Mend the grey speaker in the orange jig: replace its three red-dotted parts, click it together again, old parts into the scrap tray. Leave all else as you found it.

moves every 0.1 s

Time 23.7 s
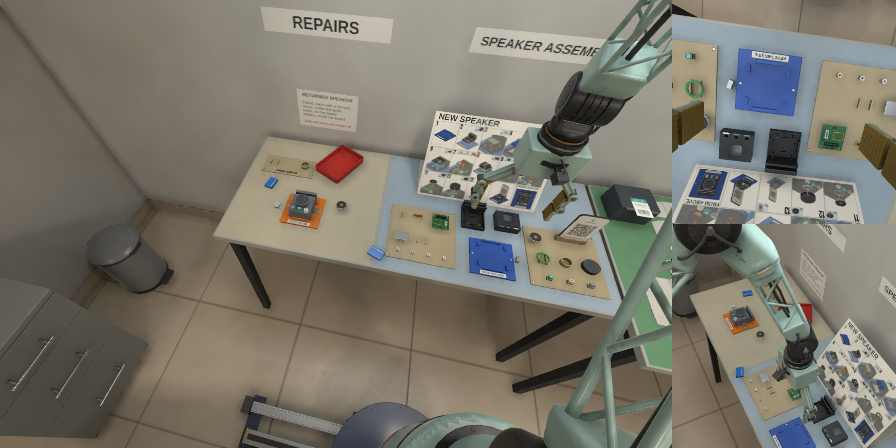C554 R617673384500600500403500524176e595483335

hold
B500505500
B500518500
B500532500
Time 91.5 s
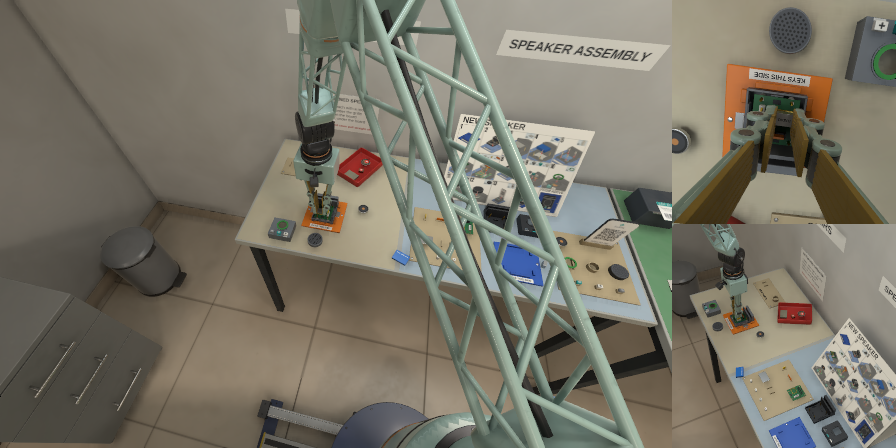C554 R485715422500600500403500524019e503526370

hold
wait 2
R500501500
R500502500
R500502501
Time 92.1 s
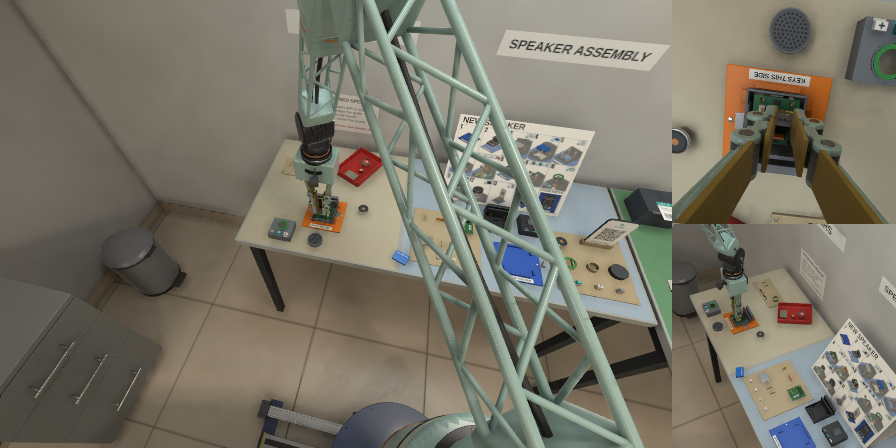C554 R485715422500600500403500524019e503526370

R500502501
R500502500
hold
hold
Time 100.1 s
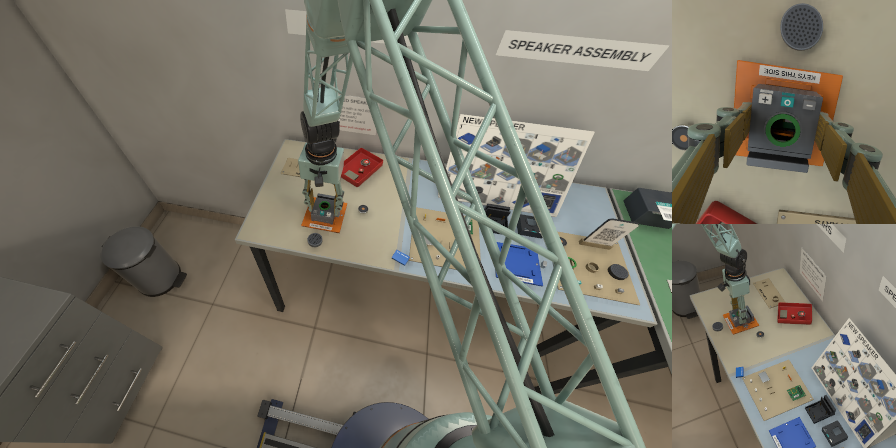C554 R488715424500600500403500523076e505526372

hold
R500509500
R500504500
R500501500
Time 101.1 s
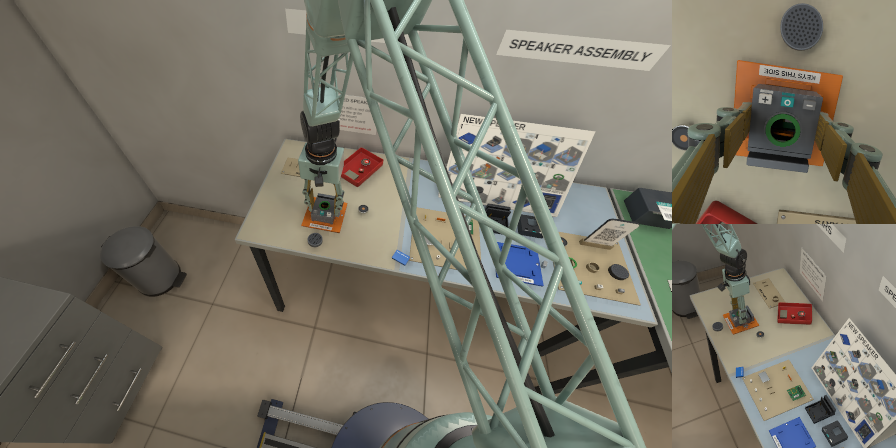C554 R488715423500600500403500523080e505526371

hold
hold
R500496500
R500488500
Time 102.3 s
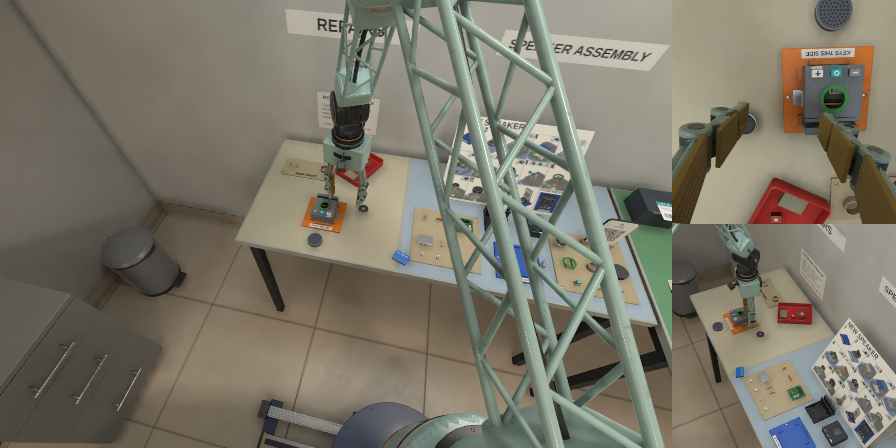C554 R509704426499600500409499542088e519516369

R544512507500512500500
R539519506500511499500
R527522504500509499500
R512520502500505499500
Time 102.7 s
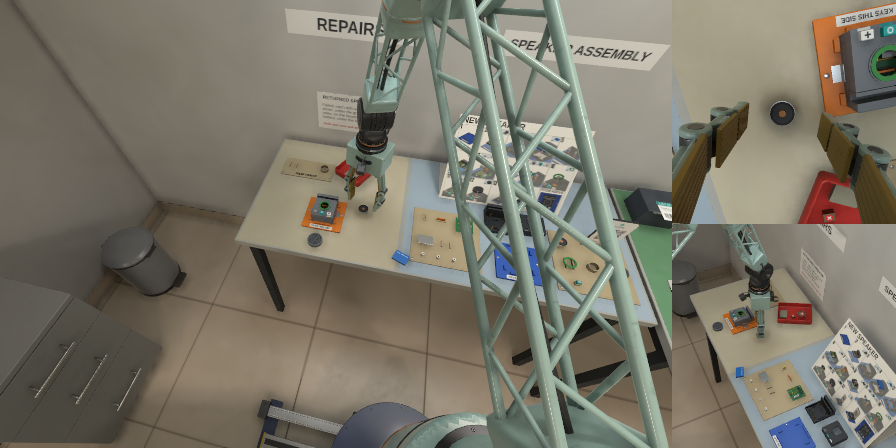C554 R524712428499600499416499555088e531521374

R502513500
R499506500
hold
hold
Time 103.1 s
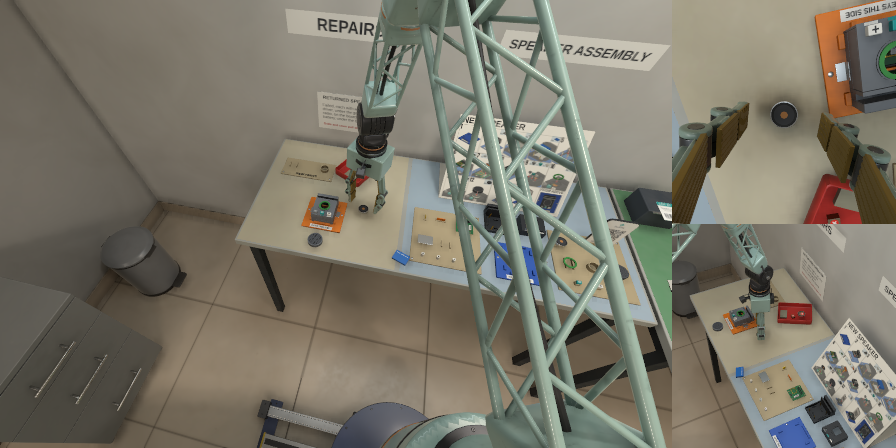C554 R524714428499600500417500555088e531524376

hold
R500502500500500499468
R500503500
R500506500
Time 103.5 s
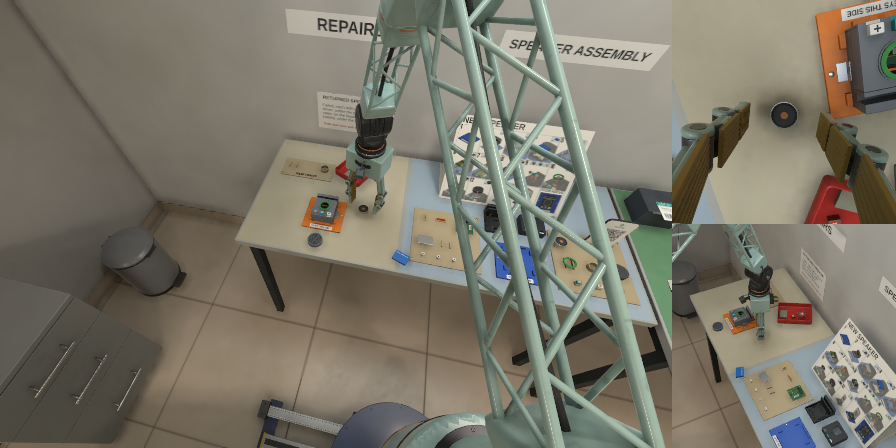C554 R524715428500600500417500555085e531525376

R500508500
R500510500
R500510500
R500508500
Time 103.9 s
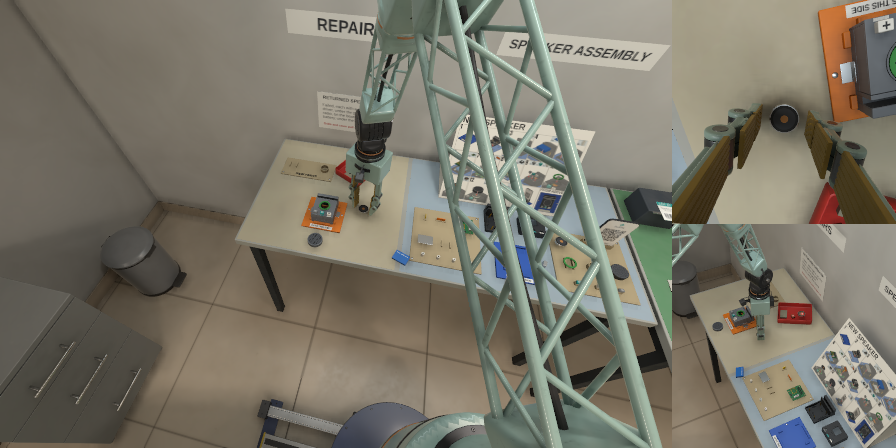C554 R524719428500600499417501555056e530528378

R500505500
R500502500
R500501500
hold
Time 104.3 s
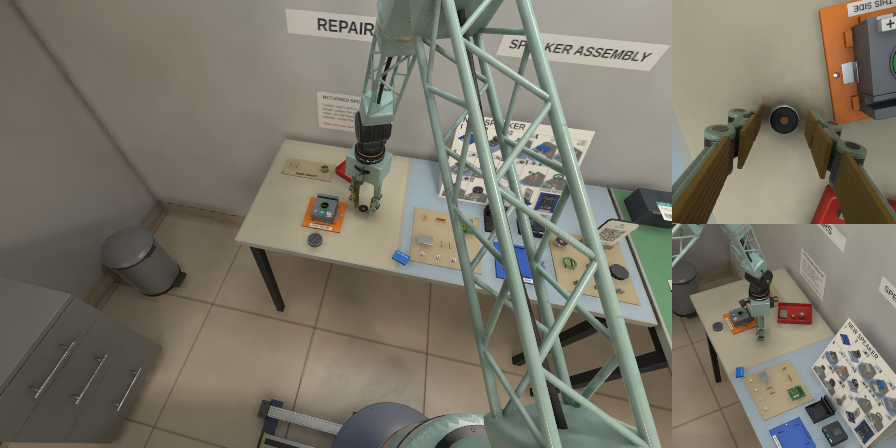C554 R524720428500600500417501555056e530529378

hold
R500499500500500500474
hold
R500500500
hold
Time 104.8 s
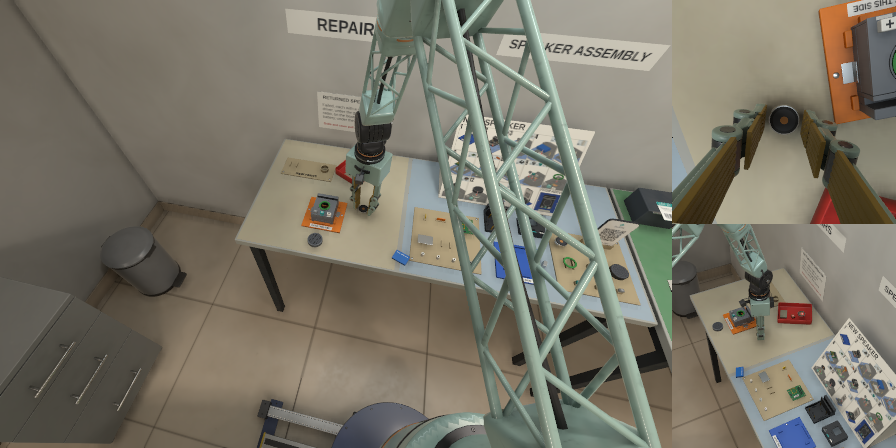C554 R524720428500600500417500555045e530529378

hold
hold
R500499500
R500491500500499500492
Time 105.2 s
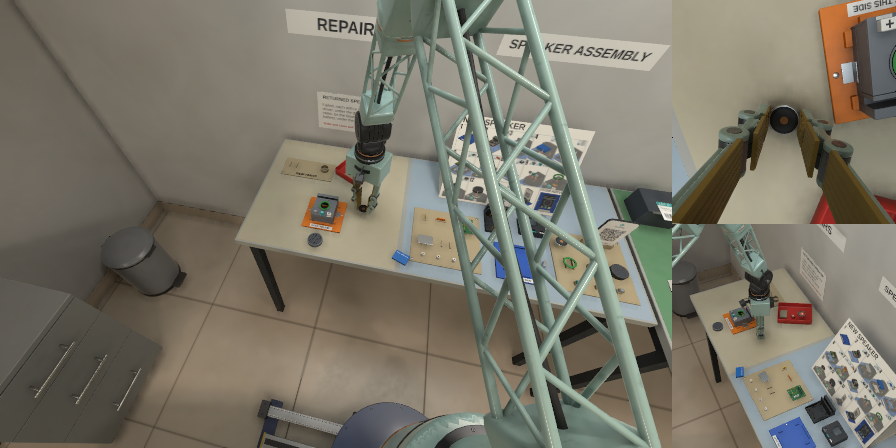C554 R524720428500600500416501555036e530529378

R498481500500497500500
R489470498500494500500
R479465498500491500500
R467468497499489500500
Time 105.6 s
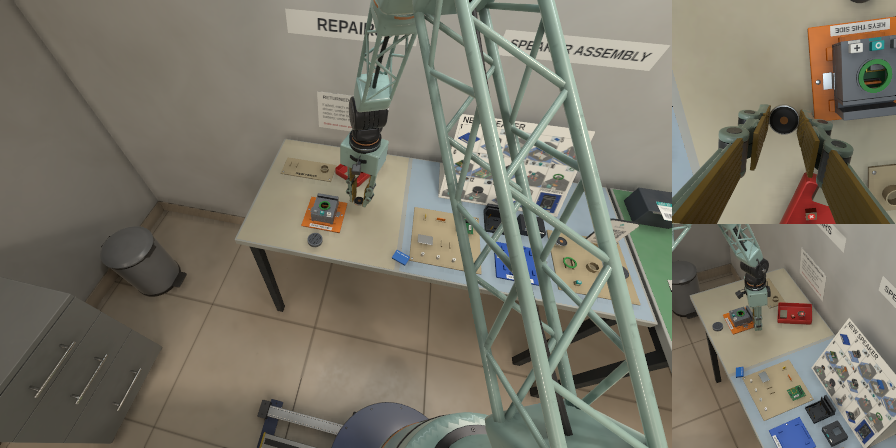C554 R517707428500600501411500546036e528519373

R457477496499489500500
R451489496499489500500
R450495496499489500500
R456501496500490501500
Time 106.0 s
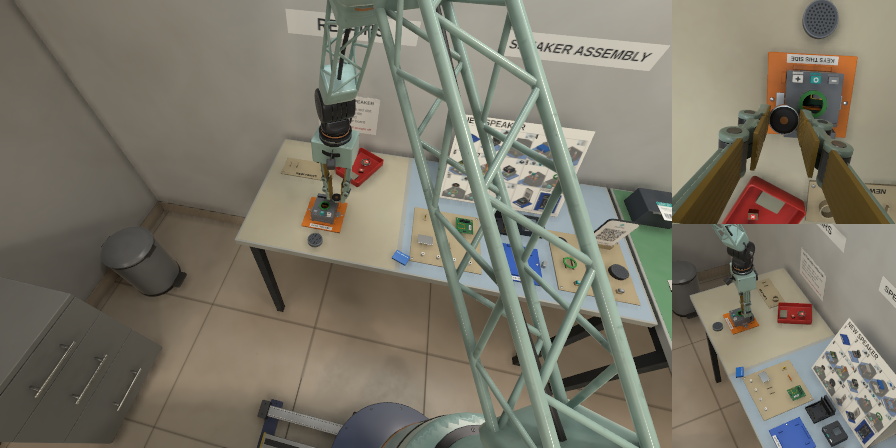C554 R499702426501600500405501532036e514516368

R464506496500492502500
R479509498500495502500
R492512499
R499508499500499502500
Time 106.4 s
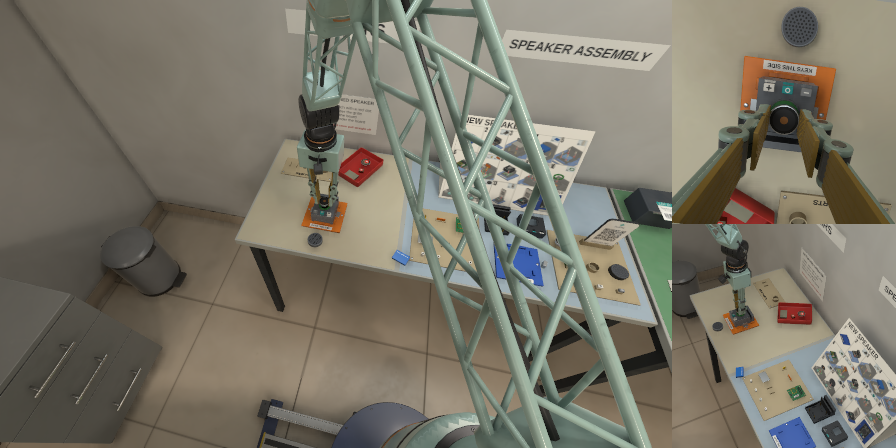C554 R489706425501600499403501524036e506519368

hold
hold
R500501500
R500501500
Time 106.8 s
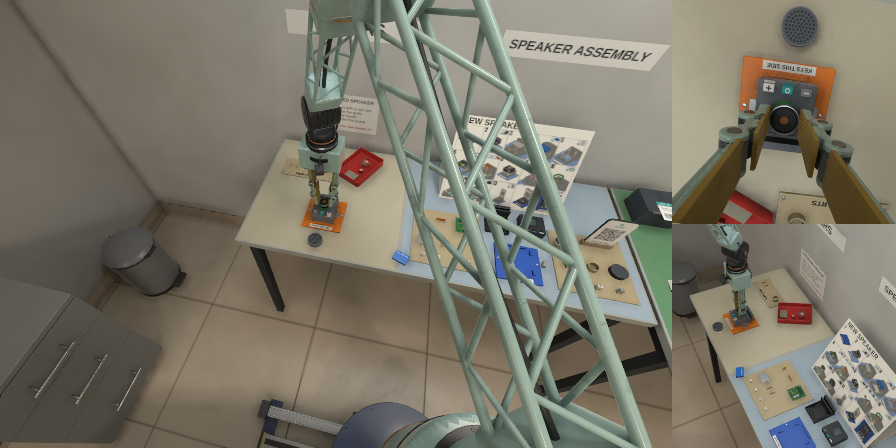C554 R489706425500600500403500523036e507520368

hold
R500502500
R500507500
R500510500
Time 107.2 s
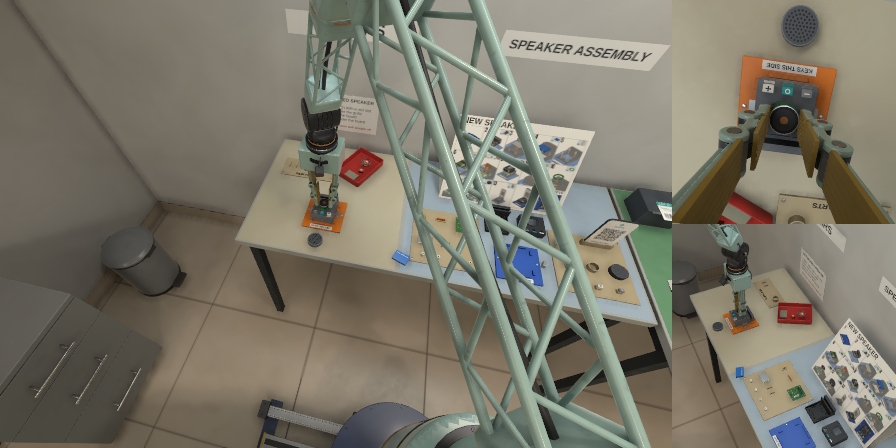C554 R489708425500600500403500523036e507521369

R500509500
R500505500
hold
R500500500
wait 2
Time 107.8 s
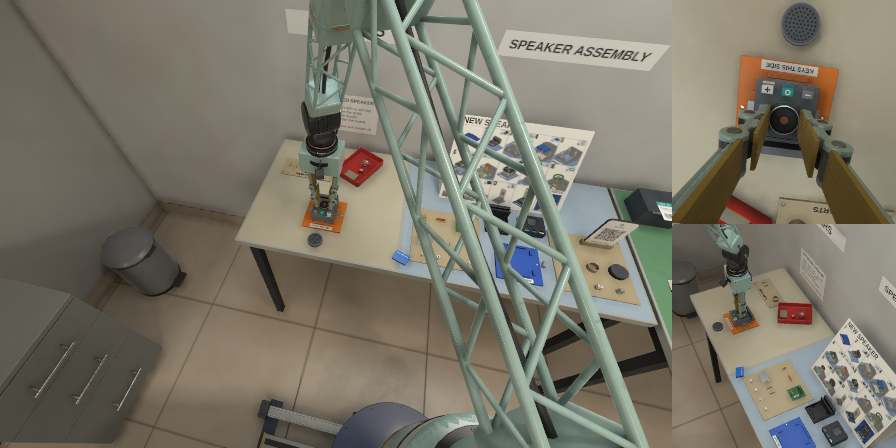C554 R489710425500600500403500523036e507523370

R500500500500500500532
hold
hold
hold
hold
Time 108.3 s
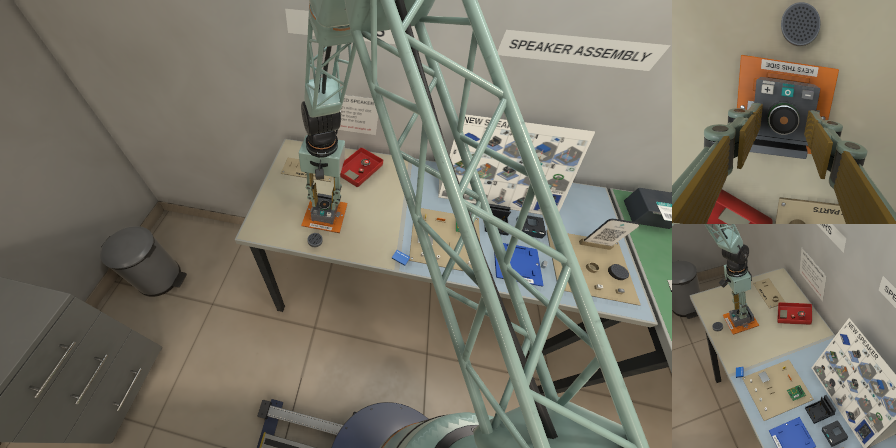C554 R489710425500600500403500523063e507523370

hold
R500496500
R500487500
R498483492
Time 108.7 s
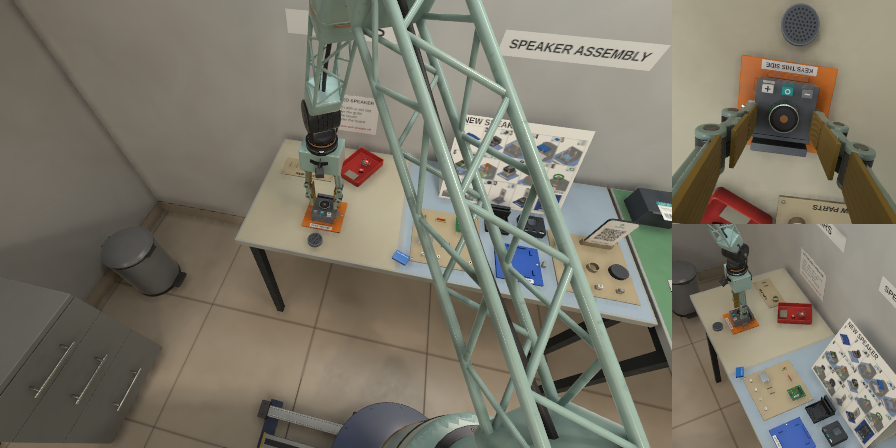C554 R489707425500600500403500523068e507521369

R494486478
R490495465
R487505455
R487514453
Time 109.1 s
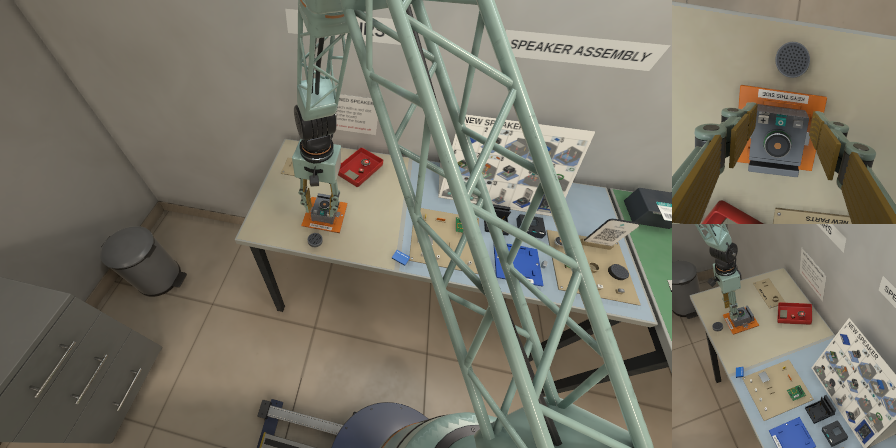C554 R485705411500600501403499523068e503514363

R488522456
R491525466
R495523481
R498515493
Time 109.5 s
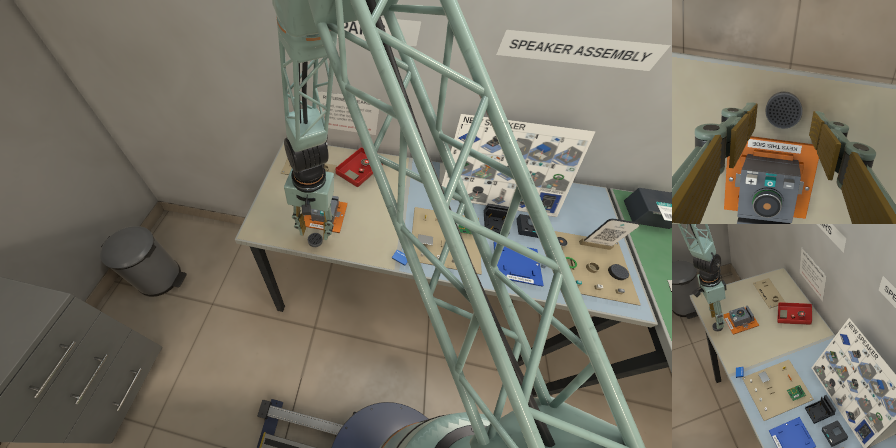C554 R481714397500600501403500523068e495518362

hold
R500501500
hold
hold
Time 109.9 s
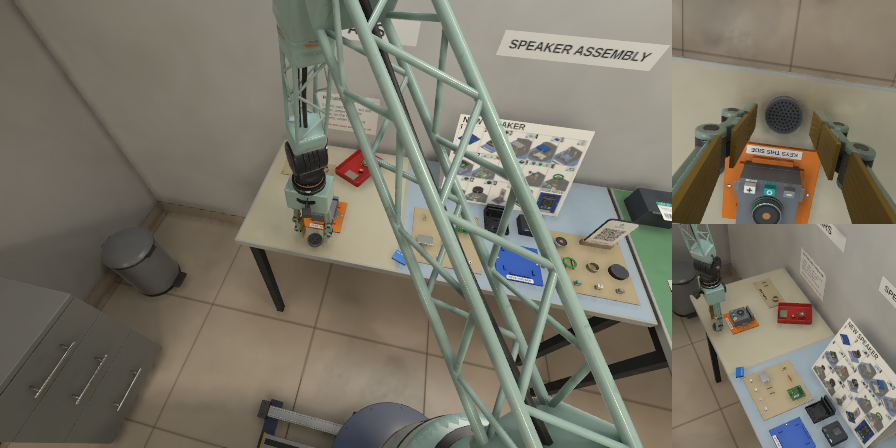C554 R480716396500600500403500523068e495519363

R500507500
R500513501
R500515501
R500511500
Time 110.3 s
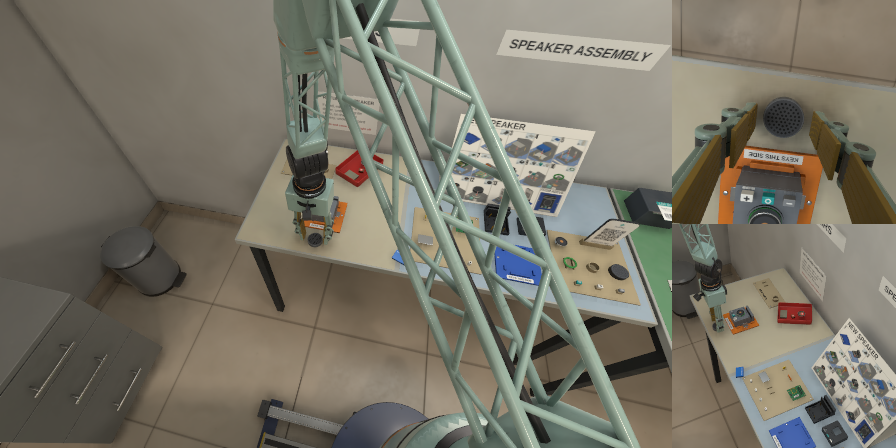C554 R480721396500600499403500523068e494523365

R500506500
hold
hold
hold
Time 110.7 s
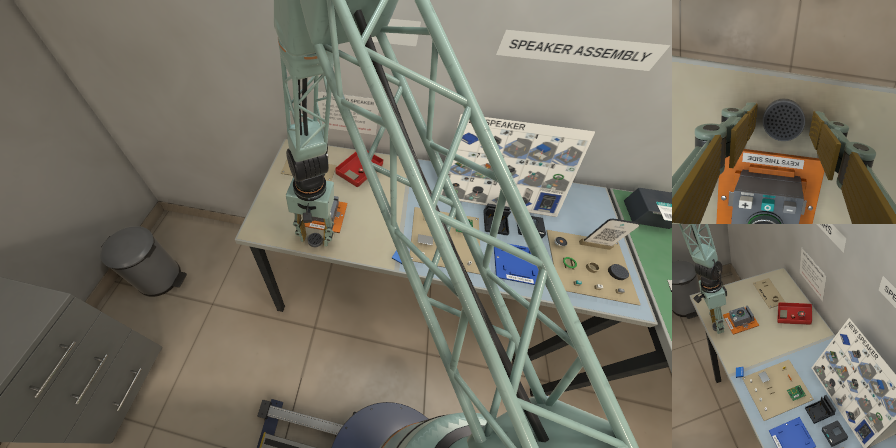C554 R480722397500600500403500523068e494525366

R500500500500500500470
hold
hold
hold
hold
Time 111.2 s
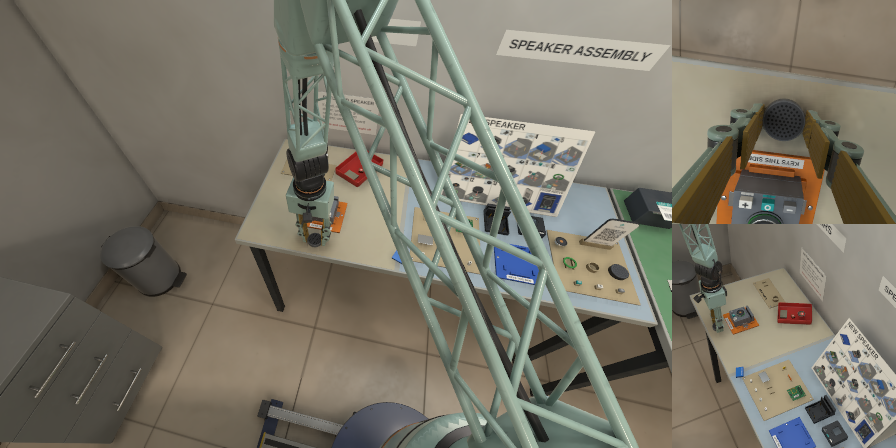C554 R480722397500600500403500523051e494525366

hold
R500498500
R500490500
R500479501
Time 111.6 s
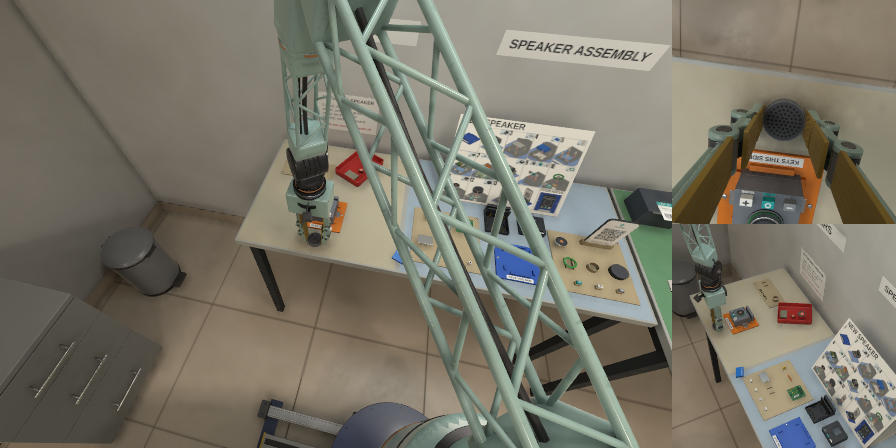C554 R480721396500600500403500523050e494523365

R502466506
R505460514
R509467529
R512480542
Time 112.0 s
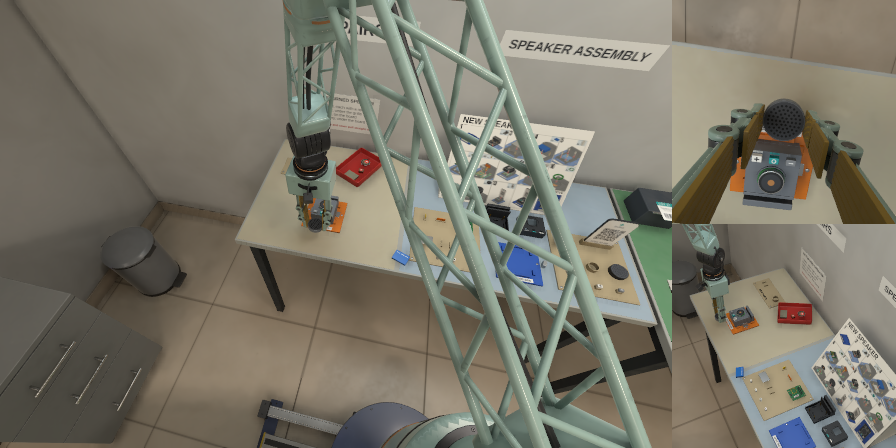C554 R482705403500600500403500523050e500512361

R513495549
R513504547
R510508537
R507507524
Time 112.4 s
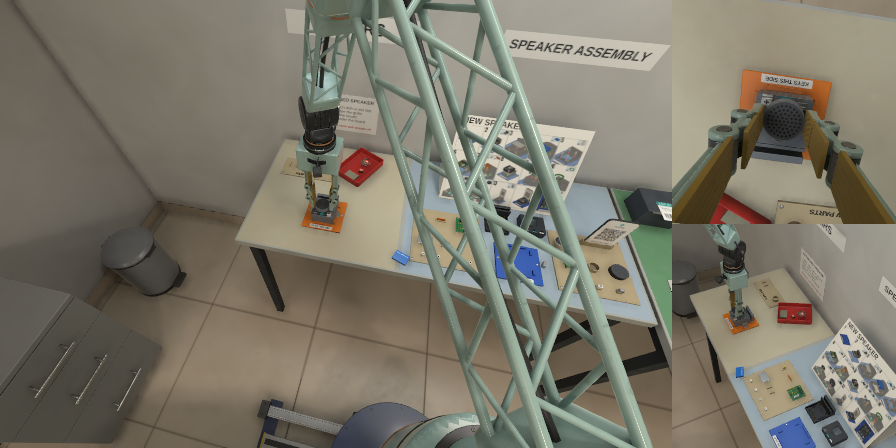C554 R487705420500600498403500523050e507519367

R503504512
hold
hold
hold
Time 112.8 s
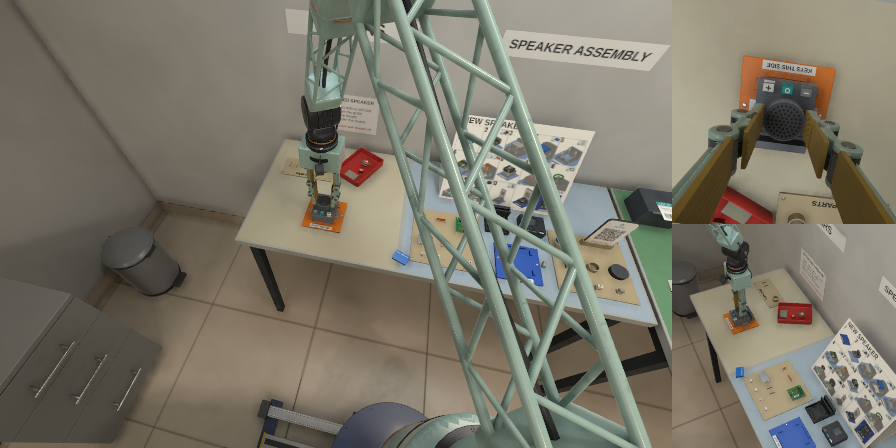C554 R489706425500600500403500523050e507520368

R500504499
R501507499
R500508500
R500507500
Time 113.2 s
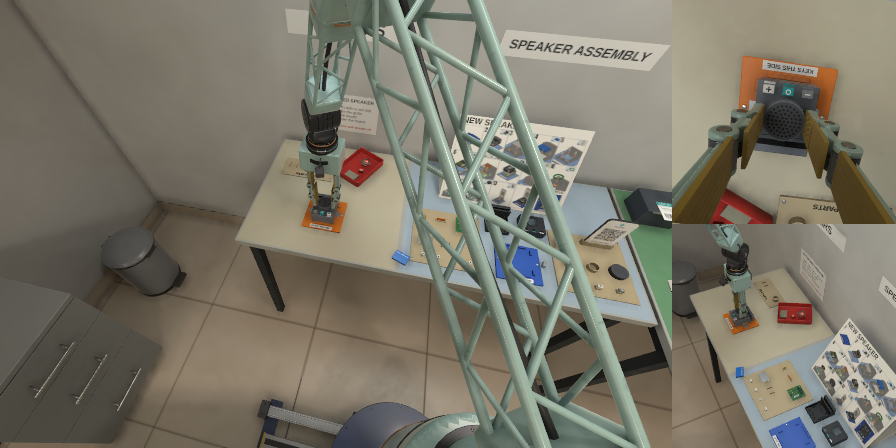C554 R489708425500600500403500523050e507521369

R500508500
R500510499
R500512499
R500515499
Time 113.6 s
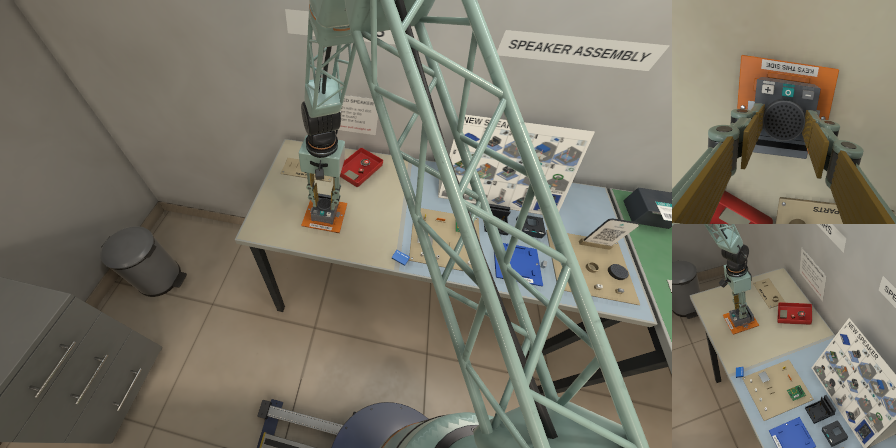C554 R489710425500600500403500523050e506523370

hold
hold
hold
R500507499
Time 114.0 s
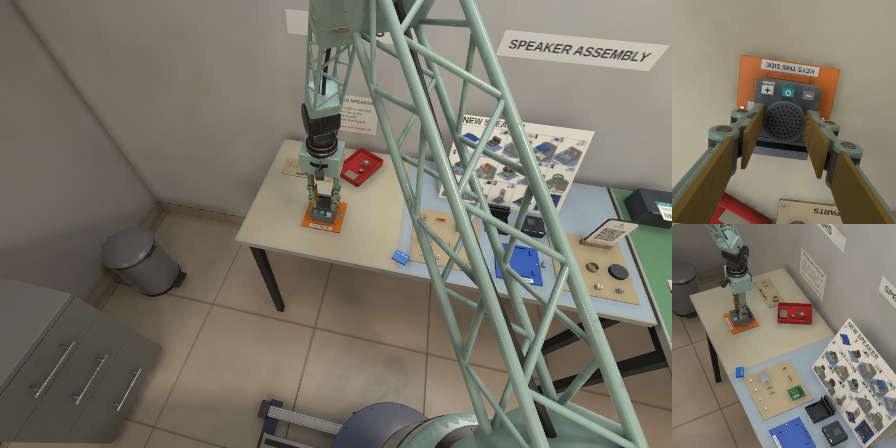C554 R489711425500600500403500523050e506523370

R500503499
R500501499
R500498499
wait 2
R500498499500500500540
